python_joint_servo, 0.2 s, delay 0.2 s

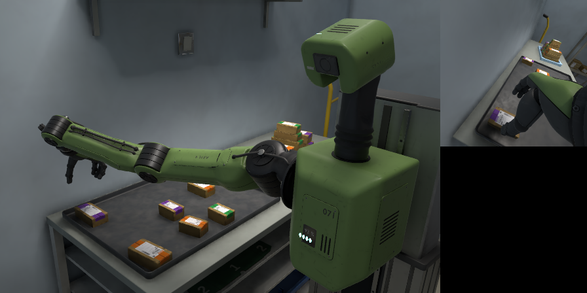R joints 49 68 41 -111 114, 275 -786 923, 9 -27 -96, -98 -18 -5, 72, tips 14 3 124, 21 90 126, 4 90 125, -13 91 122. Torso joints 559. Base. Camera 670 356 1438, -61 -72 -34, -77 64 2
arm.servo_j([0.859, 1.191, 0.720, -1.938, 1.991])
arm.gripper.move(0.072)
arm.move_thumb(0.014, 0.003, 0.124)
arm.move_index(0.021, 0.090, 0.126)
arm.move_middle(0.004, 0.090, 0.125)
arm.move_ring(-0.013, 0.091, 0.122)
torso.move(0.559)
base.move(0.000, 0.000, 0.000)

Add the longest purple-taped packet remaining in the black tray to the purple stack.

arm.servo_j([0.796, 1.138, 0.602, -1.849, 2.064])
arm.gripper.move(0.073)
arm.move_thumb(0.015, 0.003, 0.124)
arm.move_index(0.021, 0.091, 0.126)
arm.move_middle(0.004, 0.091, 0.125)
